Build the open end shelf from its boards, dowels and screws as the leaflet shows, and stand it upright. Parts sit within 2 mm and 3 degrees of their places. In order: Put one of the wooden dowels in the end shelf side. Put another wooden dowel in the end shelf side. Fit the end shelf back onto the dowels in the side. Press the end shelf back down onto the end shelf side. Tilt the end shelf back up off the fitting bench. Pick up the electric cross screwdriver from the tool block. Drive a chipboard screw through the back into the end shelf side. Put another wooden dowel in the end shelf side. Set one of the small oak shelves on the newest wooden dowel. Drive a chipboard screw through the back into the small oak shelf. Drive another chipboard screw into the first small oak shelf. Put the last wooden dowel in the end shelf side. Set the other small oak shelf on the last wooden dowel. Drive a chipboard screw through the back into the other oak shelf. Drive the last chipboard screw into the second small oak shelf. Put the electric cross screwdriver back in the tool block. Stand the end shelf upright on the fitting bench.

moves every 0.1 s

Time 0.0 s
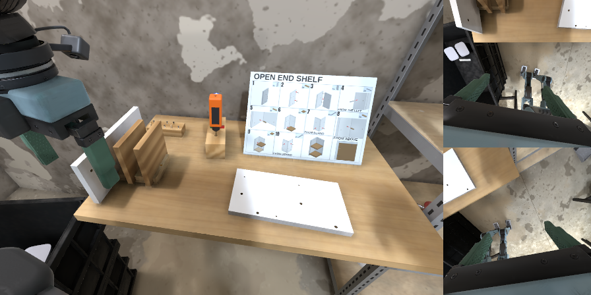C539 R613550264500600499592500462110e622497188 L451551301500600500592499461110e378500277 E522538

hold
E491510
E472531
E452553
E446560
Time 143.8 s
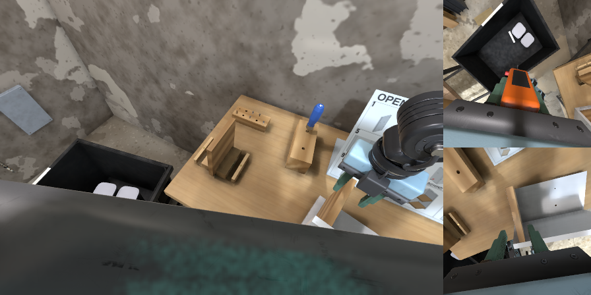C554 R570602294500600500573500432044e637546257 L386563307500600500594500534042e355542246 E509553

B501500493
B502501480
B503502465
B504502452
B506502442
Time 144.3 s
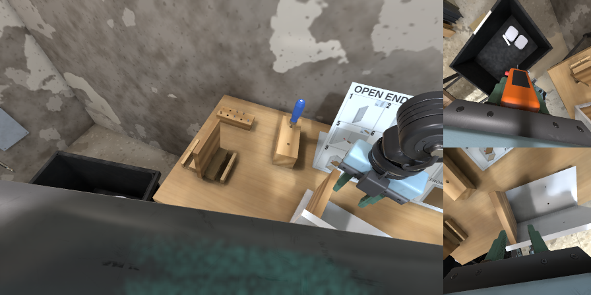C554 R570602294500600500573500432044e637546260 L387563307500600500594500534042e355542242 E509553

B507502434
B507503428
B507503426
B507503427
B507503431
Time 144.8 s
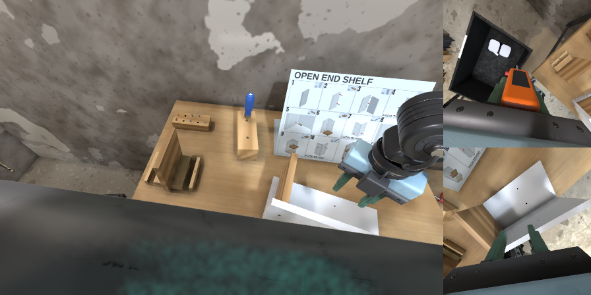C554 R570602294500600500573500432044e637546260 L386563307500600500594500534042e355542242 E509553

B506502437
B505502446
B504502457
B503501470
B501500485
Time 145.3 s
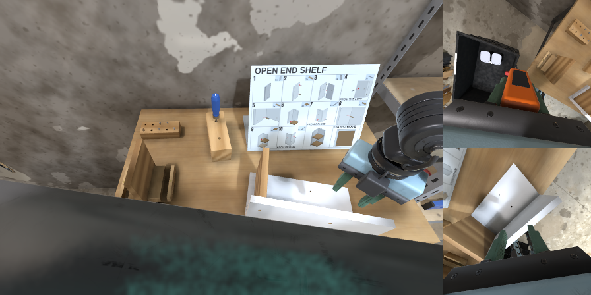C554 R570603294500600500573500432044e637546257 L386563307500600500594500534042e355542245 E509553

hold
hold
hold
hold
hold
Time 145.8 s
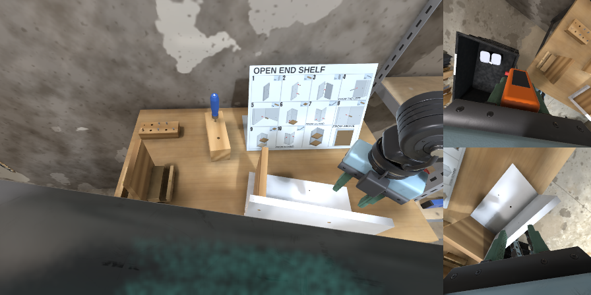C554 R570603294500600500573500432044e638546257 L386563307500600500594500534042e355542246 E509553

hold
hold
R507501496498506505504
R514503493497512510500
R518504492496514512500
R517504492496514512500
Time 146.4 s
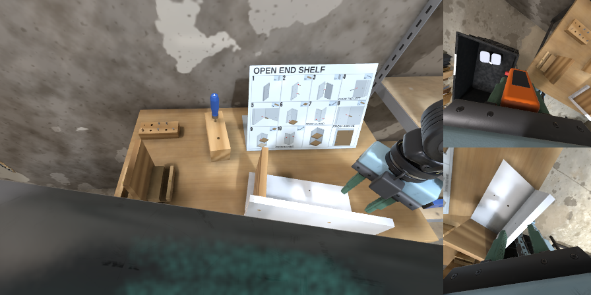C554 R575604292488599497563505423044e642546246 L386563307500600500594500534042e355542246 E509553

R516503492496514511500
R516503492496514511500
R516503492496515512500
R516503492496515512500
R516503493496514511500
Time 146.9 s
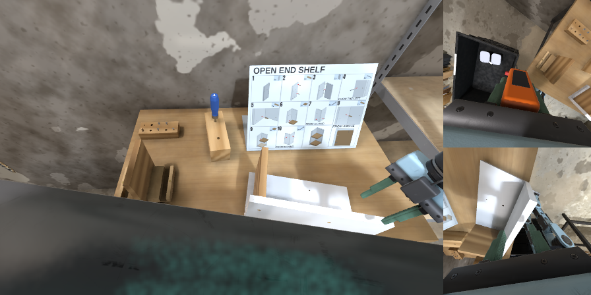C554 R583605288466594497538510408048e646546227 L386563307500600500594500534042e355542246 E509553

R516503494496514511500
R516503494496514512500
R517502493496514512500
R517502493496514512500
R517502493496514511500
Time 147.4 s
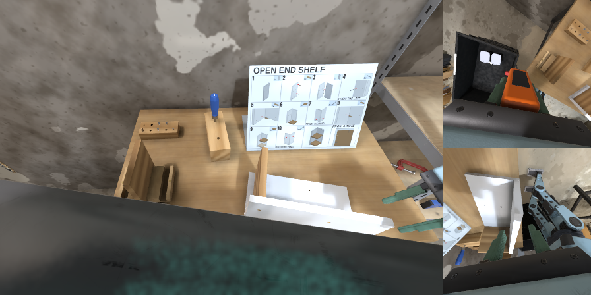C554 R592606285445584502510509401048e646544212 L386563307500600500594500534042e355542246 E509553

R516502494496514511500
R516502494496514512500
R517502494497514512500
R516502495497513511500
R510501497498508506500
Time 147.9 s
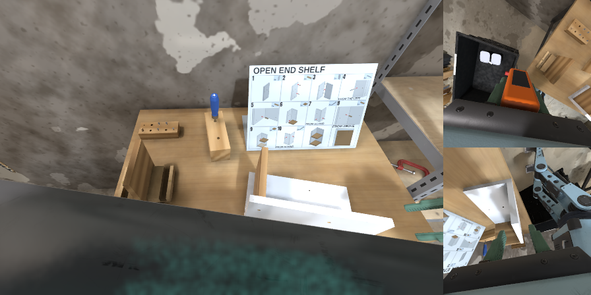C554 R601607282431571513483501401048e645542203 L386563307500600500594500534042e355542246 E509553

R504500499499503502500
R500500500
hold
hold
hold
R493507501501500507500
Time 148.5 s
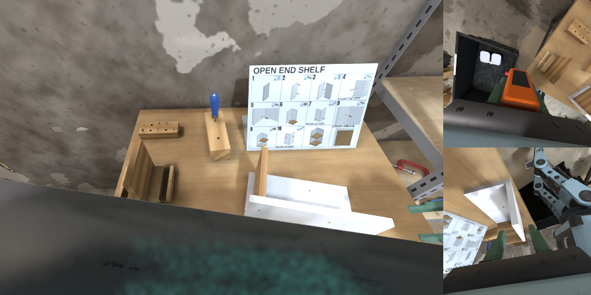C554 R602607281430570514480500402048e644542202 L386563307500600500594500534042e355542246 E509553

R487514503503500515500
R485518503503500518500
R485517504504500518500
R485517503504500518500
R486516503503500517500
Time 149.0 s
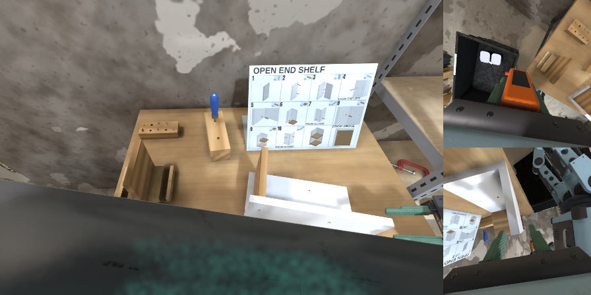C554 R594616283412544517480500402048e646547211 L386563307500600500594500534042e355542246 E509553

R486516503503500517500
R486516504504500518500
R487516504504500518500e497521532
R487516503503500517500
R487518503503500515500
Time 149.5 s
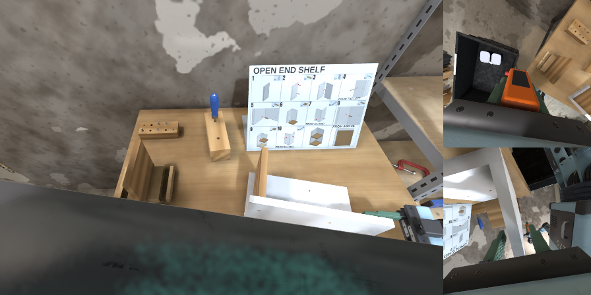C554 R587624285403512519481500402048e645557227 L386563307500600500594500534042e355542245 E509553

R487522502502500512500
R487527502501500507500
R487530503501500503500
R487524503
R488514502
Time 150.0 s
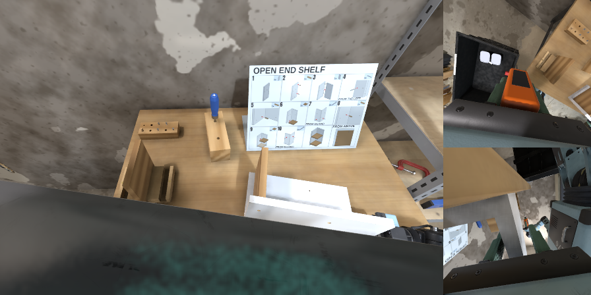C554 R580638286402499519481500402048e639572238 L386563307500600500594500534042e355542245 E509553

R490506502
R491502501
R494500501
hold
hold
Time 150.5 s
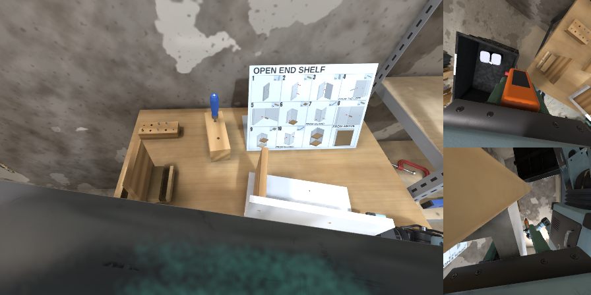C554 R576639287402500519481500402048e638573239 L386563307500600500594500534042e355542245 E509553

R501500500500500500460
R500500500500500500460
R500500500500500500461
hold
R500500499500500500500
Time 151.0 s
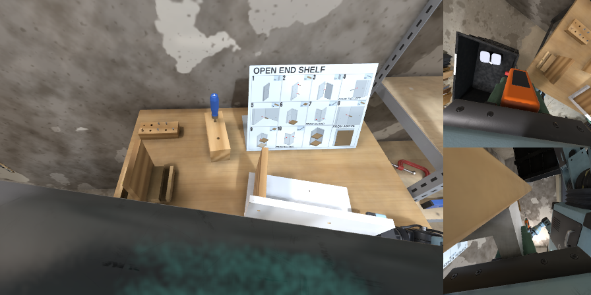C554 R576639287402500519481500402018e638573239 L386563307500600500594500534042e355542245 E509553

hold
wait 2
R500494499499500500500 L512506517500502500500
R500487499497500501500e504489498 L523512534500504500500
R501479501492500502500 L528515541500504500500
R500475502487500504500 L528515542501504500500
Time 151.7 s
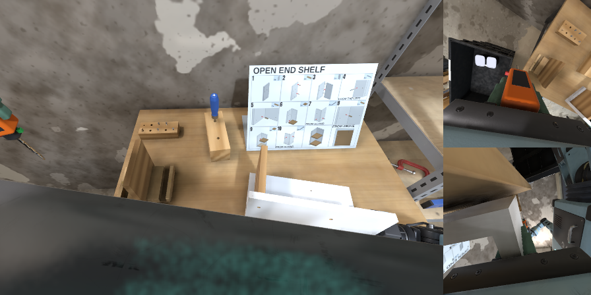C554 R576634288402503520480491402018e640569237 L396569321500600500596500529042e357540257 E509553

R500475499485500506500 L528516540500504500500
R500472498483500507500 L528515540500504500500
R500472499483499507500 L528515541501504500500
R500475501483500507500 L528516541501505500500
R500477502484500507500 L528516540500505500500e522498539
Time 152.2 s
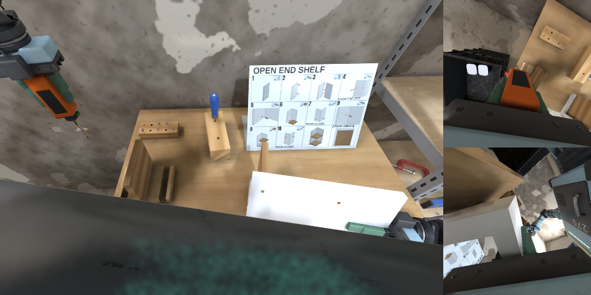C554 R576622288402503520480458412018e644560232 L411577343500600500598500521042e366539280 E509553

R500479503484500507500 L528515540500504500500e525498538
R500480503483500507500 L528514541501504500500e527500537
R501481504483500507500 L528515541501504500500e530502536
R501484505484500507500 L527516541500504500500e533504535
R501485506484500507500 L528515541501505500500e535503533
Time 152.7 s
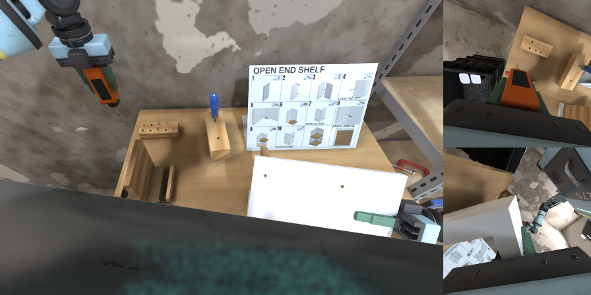C554 R577614290402504519484429431018e645556229 L426586365500600499599500514042e381540300 E509553

R501487506484501507500 L528516540501505500500e538504531
R501489506483500507500 L528516540500504500500e542505530
R501490507483500507500 L528514540501504500500e546504528
R501493508484500507500 L527515539501504501500e550505526
R501494508486500506500 L524512535501504501500e551504522
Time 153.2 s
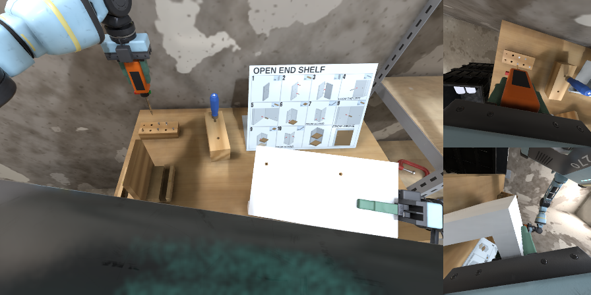C554 R578610295402503520489410459018e645554230 L441594386500600500600500506042e405542315 E509553

R501497507488500507500 L521512531500503500500e552504518
R500498506488500507500 L517509526500503500500e549503513
R500499508487499507500 L509505514e529501507
R501501509485499507500 L502500504e508499501
R501503510484500507500 Le499499499
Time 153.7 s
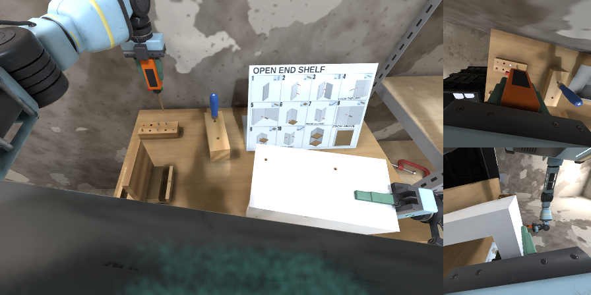C554 R578611298402502519495402483018e644555235 L447598394500600500600500502042e424543321 E509553

R501505509486500507500
R501505506490500506500
R500505503495500504500e496502511
R499504500498499503500e497502509
R499504499500499502500
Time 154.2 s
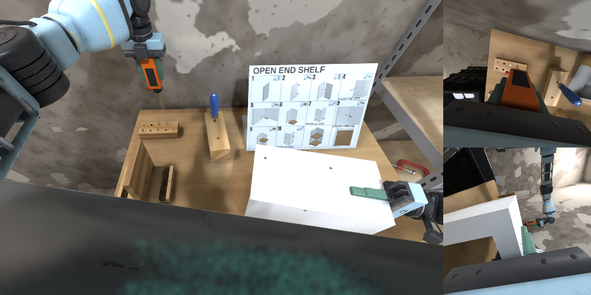C554 R579615302402500520500400500018e642557241 L447597395500600500600500502042e424544321 E509553

hold
R499502498
hold
hold
L502510492
L504520484501500500500
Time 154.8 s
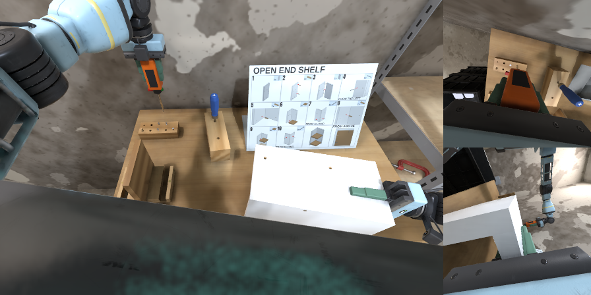C554 R579615302402500520500400501018e642557242 L447599393500600500600500502042e422545321 E509553

L502521487
L501513495
L501506499
L500501500
hold
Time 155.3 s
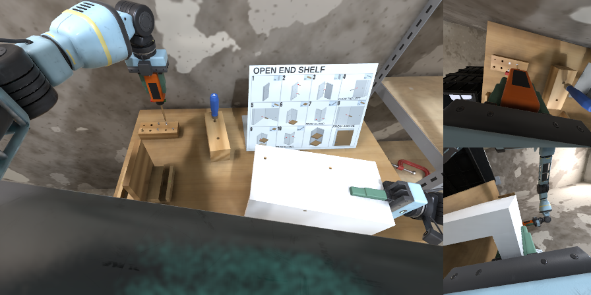C554 R579615302402500520500400501018e642557242 L448607390500600500600500502042e417549319 E509553

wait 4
L500498501
hold
L500498500
hold
hold
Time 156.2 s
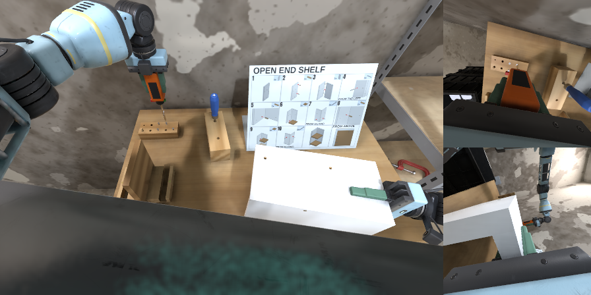C554 R579615302402500520500400501018e642557242 L448606390500600500600500502042e417549319 E509553

L500499499
L500502498
L500504498
L500505498
L500504499
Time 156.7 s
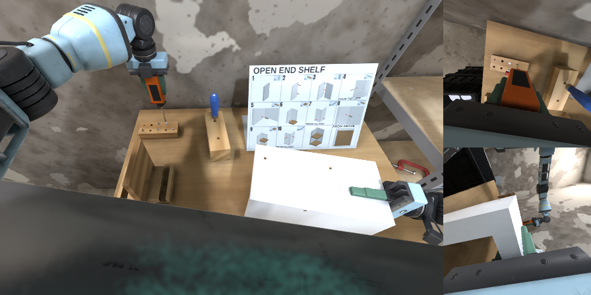C554 R579615302402500520500400501018e642557242 L448609389500600500600500502042e416550319 E509553

L500504500
L500504500
L500505500
L499505499
L499506499
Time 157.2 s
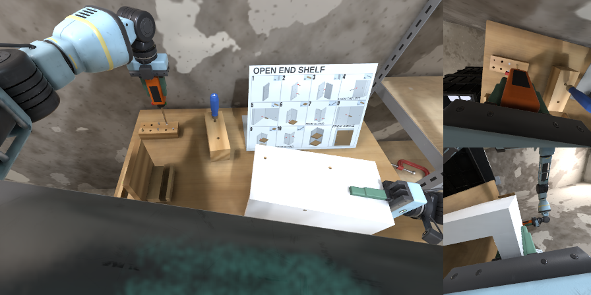C554 R579615302402500520500400501018e642557242 L448610390500600501600500503042e417550319 E509553

hold
L500505500
hold
hold
L499504499
